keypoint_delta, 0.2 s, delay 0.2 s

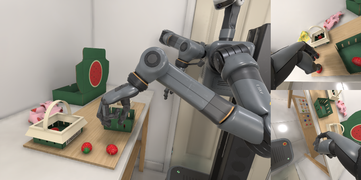R 222 191 712, 32 88 34, -89 40 -21, 0, tips 35 77 94, 30 110 120, 6 40 65, -13 37 59. L -52 219 410, -2 100 3, 99 1 14, 20, tips 17 -28 123, 25 -65 125, 6 -65 124, -13 -40 66. Base. Camera 1141, 2 27 96, 100 -7 0

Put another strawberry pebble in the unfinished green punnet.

R500500500t500500500i500500500m500500500r500500500 L500521478497501496506501497t500500500i500500500m500499500r500500500 B500500500
